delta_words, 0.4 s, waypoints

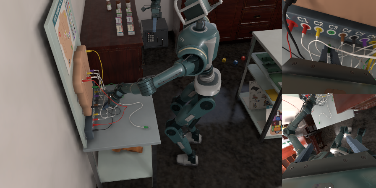R 53 853 1564, -9 80 -59, 2 59 80, 110. L -299 1215 1195, -68 73 -6, -9 0 100, 11. Base. Camera 2028, -3 68 73, 100 4 0

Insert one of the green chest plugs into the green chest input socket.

R right 0 L left 9 down 1 tipaway 0 close 11 B500500500
